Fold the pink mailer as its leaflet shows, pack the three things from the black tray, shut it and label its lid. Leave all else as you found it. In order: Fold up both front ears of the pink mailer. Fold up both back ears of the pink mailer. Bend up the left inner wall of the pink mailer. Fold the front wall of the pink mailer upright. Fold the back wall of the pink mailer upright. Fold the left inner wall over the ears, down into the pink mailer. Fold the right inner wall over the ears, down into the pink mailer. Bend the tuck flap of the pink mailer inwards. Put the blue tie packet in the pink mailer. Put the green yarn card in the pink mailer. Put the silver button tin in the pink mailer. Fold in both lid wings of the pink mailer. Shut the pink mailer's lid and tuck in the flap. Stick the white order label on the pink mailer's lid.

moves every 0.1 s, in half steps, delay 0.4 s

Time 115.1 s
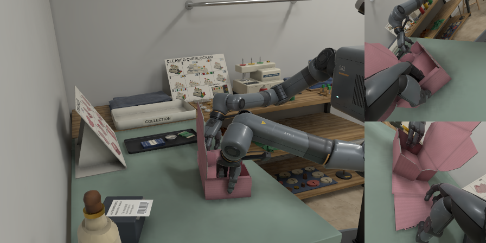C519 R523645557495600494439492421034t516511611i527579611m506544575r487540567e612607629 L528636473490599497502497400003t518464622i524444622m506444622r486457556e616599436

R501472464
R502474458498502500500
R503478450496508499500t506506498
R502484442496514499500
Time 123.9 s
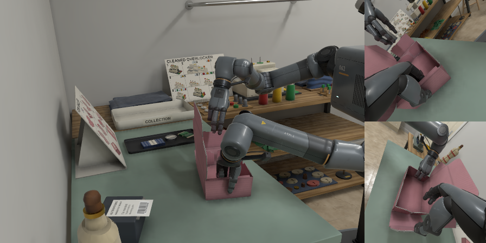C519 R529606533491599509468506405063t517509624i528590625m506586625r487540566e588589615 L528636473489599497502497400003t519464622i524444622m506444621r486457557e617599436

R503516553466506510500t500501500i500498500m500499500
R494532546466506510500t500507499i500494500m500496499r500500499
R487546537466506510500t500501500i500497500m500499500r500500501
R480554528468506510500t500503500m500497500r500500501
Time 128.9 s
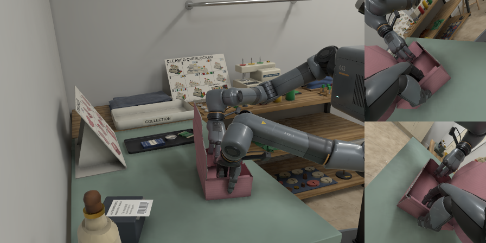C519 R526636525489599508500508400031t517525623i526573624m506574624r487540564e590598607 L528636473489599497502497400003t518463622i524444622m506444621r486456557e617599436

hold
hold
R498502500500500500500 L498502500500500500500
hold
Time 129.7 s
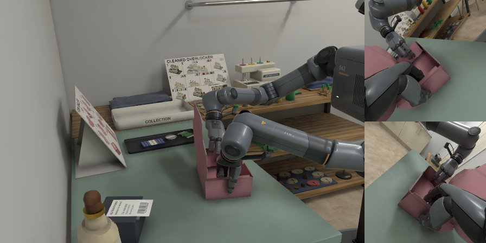C519 R526636525490599491508492401025t517529622i526571625m506571624r487540563e593601610 L528636473489599496502496400003t518463622i524443622m506444621r486457557e616599436

R499502508492500499500 L500508500
R498504516484500498500 L504514499502498498500
R498504516486500498500t500503499i500495499m500497499 L504514499
Rt500502500
hold
Rm500496499
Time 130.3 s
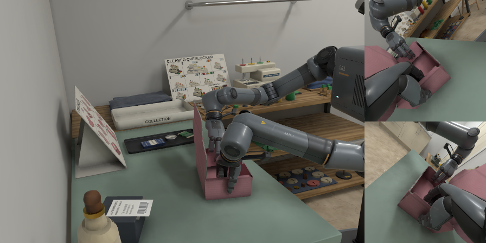C519 R526636526490599488508489401025t517529623i526571625m506570625r487540563e594601610 L528636473489599497502497400003t518463622i524443622m506444621r486457557e616599436

hold
R495506505
R495506507
R497508510498500498500
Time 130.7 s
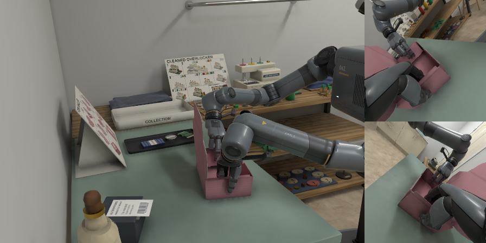C519 R526635527490598482508483402023t517531623i526571625m506571625r487541563e595603612 L529636474489599497502497400003t518463622i524443622m506444621r486456556e617599436

hold
R495512509501500494500 Lt503478491i499513495m500509495
R495516509502502488500
R493520509504502484500
R491526509507502481500
R491530507513502480500
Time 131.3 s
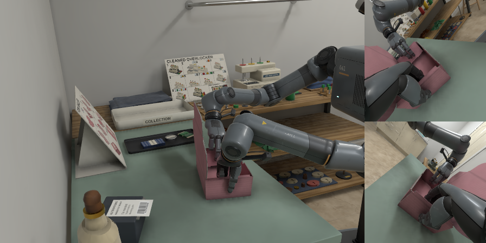C519 R526635527491598481509482402023t517532623i526572625m506571625r487541563e596603612 L529636474489599497502497400003t518463622i524443622m506444621r486456556e617599436

R491536507521502481500 L499516496
R491540507527502481500
R489542507527502481500
R489546507524500485500t500501500i500496500m500496500 L497516494
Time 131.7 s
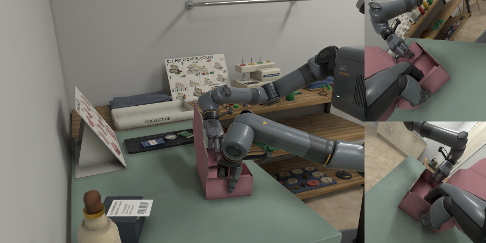C519 R526635527498598483507483402023t517531623i526571625m506571625r487541561e593601609 L529636474489599497502498400003t518463622i524443623m506444621r486457556e617599436

R491546507520500487500t500502500m500497500
R493544509514502488500t500504499i500497500m500497499
Rt501506498i500496499m500496499r500500506
Rt501508498i500496499
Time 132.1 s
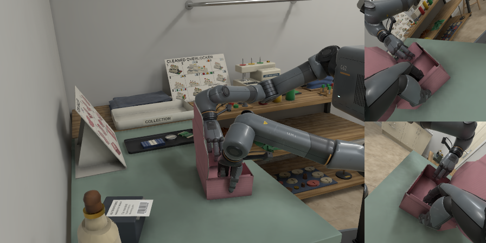C519 R526636526505600500507500400020t517531623i525567624m506568624r487541557e588596604 L529636474489599497502498400003t518463622i524443623m506444621r486457556e617600436

Rt501508498i500496499m500496499
Rt501509498i500496499r500499506
R492536511502504488500t501511497i500496499m500496499r500499505 L495516493
R492538511504504486500t501512497i500496499m500496499 Lt503480492i499514494
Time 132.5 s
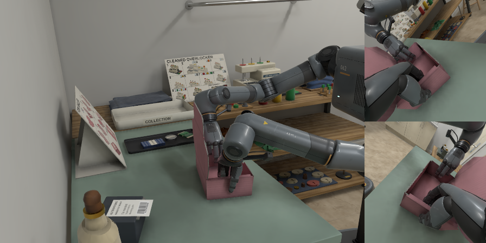C519 R526637526505600508508507401016t517531623i525564624m506565624r487542556e587594601 L529636474489599498502498400003t518463622i524443623m506444621r486457556e617600436

Rt501513497i500496499m500496499r500499504 L495516495
R492538511502504486500t501514496i500495499m500496499
Rt502515495m500496498r500500503
Rt502516495i500495499m500496498r500500502
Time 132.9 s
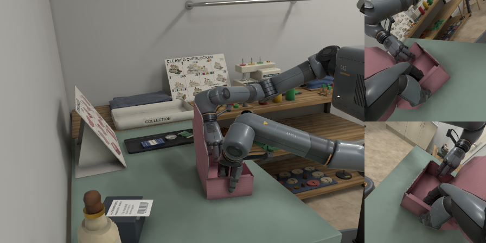C519 R526637526505599509508508401013t517532623i525561623m506562623r486542556e586594601 L529636474489599498502498400003t518463622i524443623m506444621r486457556e617600436

hold
Ri500497499
Rr500500501
R494532513493504495500t503520493i500495498m500496499r500500502
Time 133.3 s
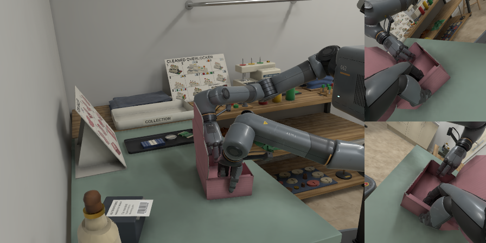C519 R526637526506599511509510401010t517532623i525559623m506560623r486542555e586594600 L529636474489599498502498400003t519463622i524443623m506444621r486457556e617600436

R498526516483502506500t503521492m500496498
R500518516476502513500t503522492i500494498m500495498r500499502
R502512516472502514500t502522492
R502506514472502510500t502524491i499492497m500494497
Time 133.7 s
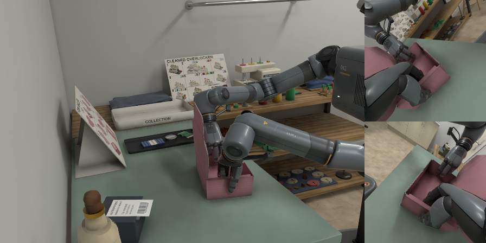C519 R526637526506599511509510401009t517532623i525558623m506559622r486543555e586593599 L529636474489599498502498400003t519463622i524443623m506444621r486457556e617600436

R503502508473502506500t502524491i499491497m500493497
R499502506476502501500t503523490i499490496m500491496
R497500506482502498500t503524490i499488496m500490496
Rt503525489i499486495m500488495
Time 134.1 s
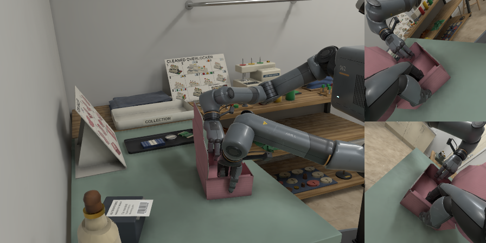C519 R526637528493600495510496401005t518536622i524557623m506557622r486544557e591598607 L529636474489599498502498400003t519463622i524443623m506444621r486457556e617600436

Rt503526488m500487494
Rt503528488i499485494m500486493r500499498
hold
hold
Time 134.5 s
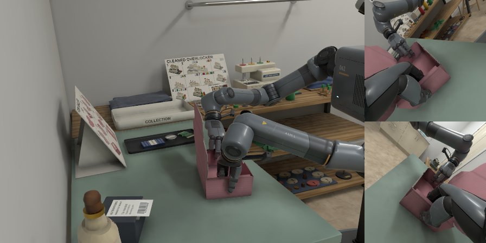C519 R527636528491598482511483402004t517537622i524558624m506558623r486543558e595603612 L529636474489599497502498400003t519463622i524443623m506444621r486457556e617600436

R496504503501502496500 L503512492513494496500
R496510503505504491500 L510510489529486492500
R496514503508506485500 L510512489530486486500
R495518505507506481500 L506518489519490480500t502477490r500501499
R493524505507504479500 L499524490503494478500t504473489i499514494m500511495
R491528505515504478500t506529487 L497530492491496477500t504469486i499510497m500508497
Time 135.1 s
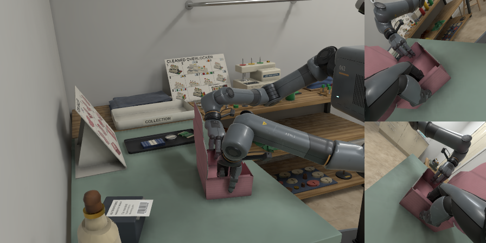C519 R527636528492598482510483402003t517538623i524558624m506558624r486543557e595602612 L529636474490599501503501400003t519463622i524443622m506444621r486456557e617600436

R491534505521504479500t506530486m500488494 L497534492485496476500
R490538503523502479500 L495538491483496476500
R489540505523502481500 L495540491483498478500
R491542505520504485500 L495542491486498482500
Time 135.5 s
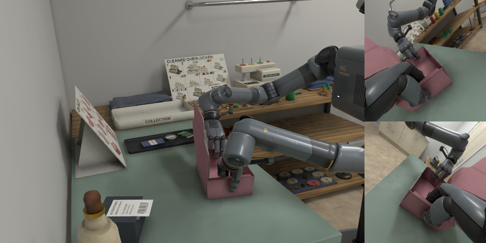C519 R527636528499599487508487401004t515537623i524556624m506557623r486543556e592600609 L530635475497599512508512401004t516466623i524446622m506445621r486456557e617600437

R491542507514504486500 L495542491492496485500
hold
L497540492500498488500
hold
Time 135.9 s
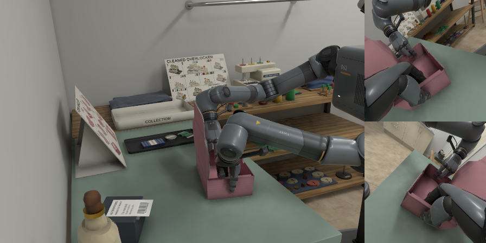C519 R527636527504600502508501400004t515536623i524556624m506557623r486542553e588596603 L531636475505600498509498400003t514465623i524445623m506445621r486457555e612597440

hold
R491542509506502487500t505527488i499490496m500491496r500501503 L497542492500498486500t505474489i499509496m500507498
R491544509t504524490i499491497m500492497 L495542491498498486500t505477491i499507497m500505498
R491544509506502487500t504522491i499492497m500493497 L495544491t505479492i500506497m500504499
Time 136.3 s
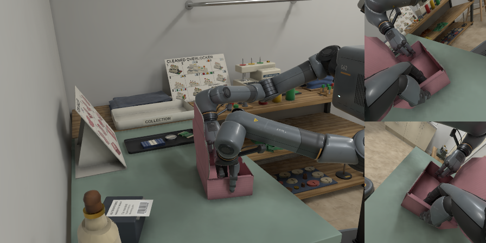C519 R527636527505600507508506400003t515536623i524556624m506556623r486542553e587595602 L531636475506600494509493401003t515465623i524445623m506445621r486457554e611596440

Rt504520492i499493497m500494498 Lt504480493i500506498
Rt504519493 Lt504481493i500505498m500503499
Rt503518493i499494497m500495498 Lt504482494
R493544509 Lm500503499
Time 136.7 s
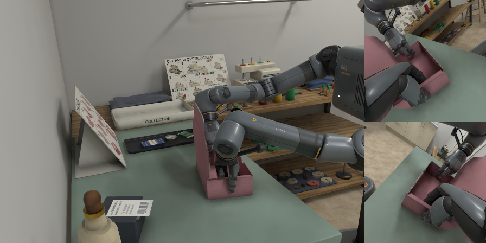C519 R527637527506600508508507401004t515536623i524556624m506556623r486543553e586594601 L531636475508599493508493401004t515465623i524445623m506445621r486457554e611596441

Ri500494498 Li500504499
Rt503517494 Lt504483495m500503500
Rt503515495i500495499m500496499 L497544492500496486500t503486495i500503499m500501500
R493548509504504486500t503513496i500496499m500497500 L497548492498496486500t503488496i500502499m500501500
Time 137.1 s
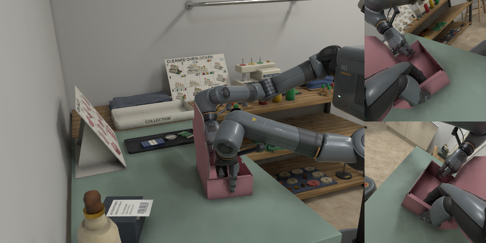C519 R527637527506599509509508401004t515536623i524556623m506557623r486543553e586594600 L531636475507599493508492401004t515465623i524444623m506445621r486457554e611596441

R493548509506504487500t502511497i500497499m500498500 L497550492498498488500t503489497i500501500m500500501
R493550509t502510497 L495550491t503490498
Ri500498499m500498499 L495550491t503491498i500501500
Rt502509497
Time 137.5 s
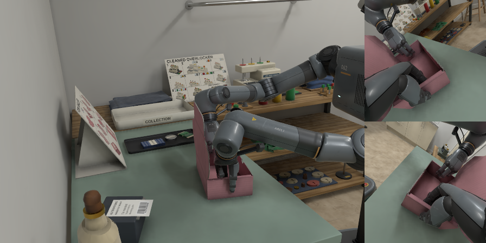C519 R527637527506599509509509401005t515536623i524556624m506557622r486543553e586594600 L531636475508599492508491401005t515465623i524444623m506444622r486457554e610595441

Rm500499500
Lt502491498m500499500
Rt502508498
hold
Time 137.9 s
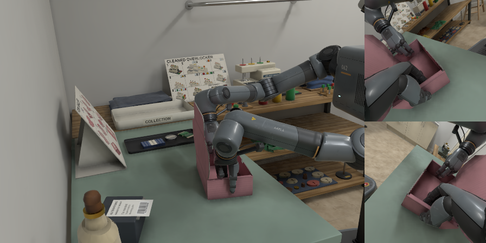C519 R527637527507599511508510401005t515535623i524557624m506557623r486543553e586594600 L531637475508599490508489401006t516466623i524444624m506444623r486458553e610595441

Ri500499500r500500502 L497546490i500500499
R492540511497504494500t501504499m500499500r500500501 L497538490505496493500t502483494i500504498m500504498r500500505
R494528513492504501500t500500499i500500499m500501500r500500501 L500524488510494499500t504472488i499509496m500509495
R498518514485504508500t500499500i500501500 L502518488513494508500t504469486i499511496m500510495
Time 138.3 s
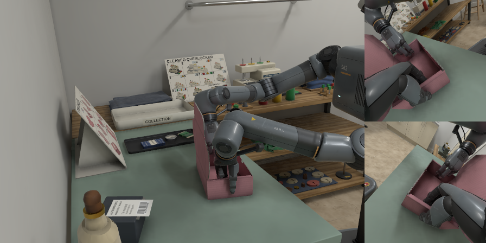C519 R527637527507599511508510401006t516535623i524557623m506558623r486543554e586594600 L531637475508599490508489401007t516467624i524444623m506443623r486458553e610595441

R500510514478504513500t500499500i500502500m500502500 L503514490510496513500t504469486i499512496m500510495r500500503
R502502512478502515500t500498500i500503500m500503500r500500499 L505510491506496515500r500500501
R503498506484502514500t500497500i500504500m500504500e523512535 L505508493504496515500
R502492500t500492500i501509500m500509500r500497503 L503508494503498510500m500511494
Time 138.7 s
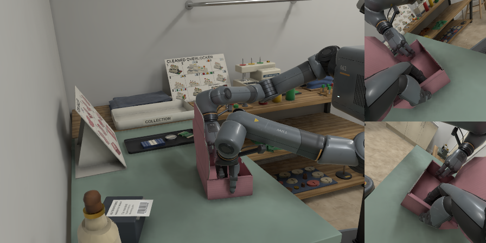C519 R527637527502600507508507401008t516533623i524557623m506558624r486543554e587595602 L530636475503600493509493401004t517465623i524444623m506444622r486457555e612597440

R501484492496502503500i501510501m500509500r500497509 Lm500512494
R499472490498504502500t501495500i501507501m500506501r500498507 L501506496
R499460490498506500500i500502500m500501500r500499506
R499438492498508500500i500499500m500499500r500500505
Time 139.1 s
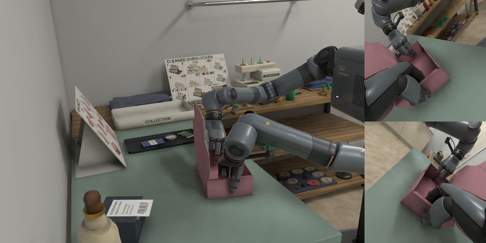C519 R527637528491599495507496400015t516530623i525562624m506563624r486543554e593599611 L531637474491600496510497401003t517463623i524444624m506443623r486457556e619601435

R501416492500508500500m500499500
R500400488498520498500
R497390479496540497500
R496390471494558497500
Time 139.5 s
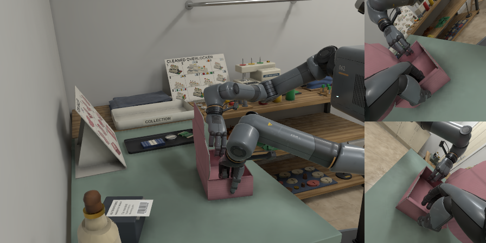C519 R527629526490599494504494400029t517525623i526569624m506570624r487540563e592598612 L531637474490599497510498401003t517463623i524444624m506443623r486457556e620601434

R494398469493566495500 L500506502
R494404469493568495500
R494404467493570495500
R494406467493570495500 Lt505472487i499514494
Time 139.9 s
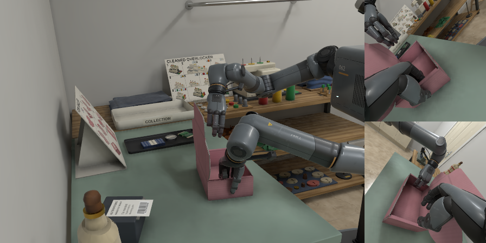C519 R526606523490599495482493402028t517524623i526569624m506569624r487540566e589592612 L531637473491600497510498401003t517463623i524443624m506443623r486457556e620601434

R490410466495568495500
R475422462494568497500
R456442456496570499500
R443460456498566500500
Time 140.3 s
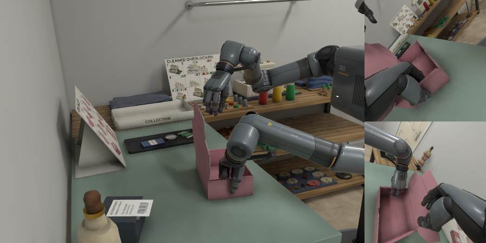C519 R525585516492600495436491424028t517524623i526569624m506569624r487540566e584585606 L531637474491600497510498401003t517463623i524444624m506443623r486457556e620601434

R437476457500556500500
R448500467500542500500
R468526482500524500500
R485532494
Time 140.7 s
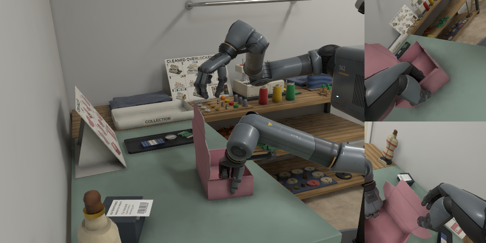C519 R518570508492600497406492466028t517524623i526569624m506569624r487540566e578573591 L531637474491600497510498401003t517464623i524444623m506444623r486457556e620601434

R494518501500502502500
hold
hold
hold
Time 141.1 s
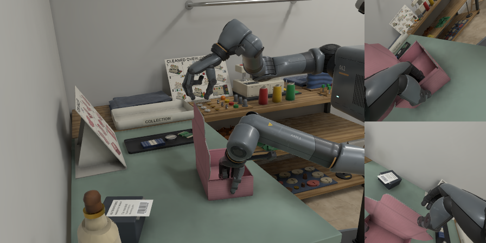C519 R510571502493600500401493492028t517524623i526569624m506569624r487540566e577565576 L531637473490600497510498401003t517464623i524444623m506444623r486457556e620601434

hold
hold
R500500498
hold
hold
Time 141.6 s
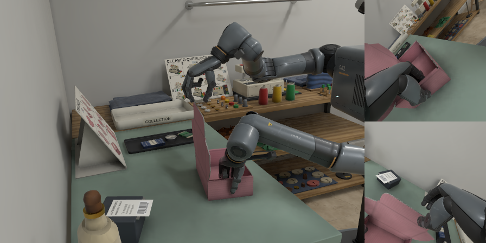C519 R509572503492600500401492492028t517524623i526569624m506569624r487540566e577566576 L531637474491600497510498401003t517464623i524444623m506444623r486457556e620601434

R498506498
R495524491499496496500t500504500i500496500m500495500e500502502
R490542487499492494500
R491546491501494496500t500504500i500496500m500495500
R495540495t500503500i500496500m500495500
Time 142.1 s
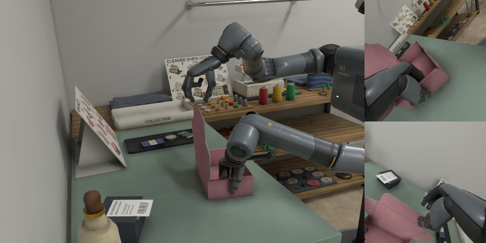C519 R509572502492600500401492492028t517524623i526569624m506569624r487540566e577566576 L531637474491600497510498401003t517464623i524444623m506444623r486457556e620601434

R498524498t500503500i500496500m500495500
R500512500t500503500i500496500m500495500
Rt500504500i500496500m500495500
R498502500t500504500i500496500m500495500 Lt505472487m500513493
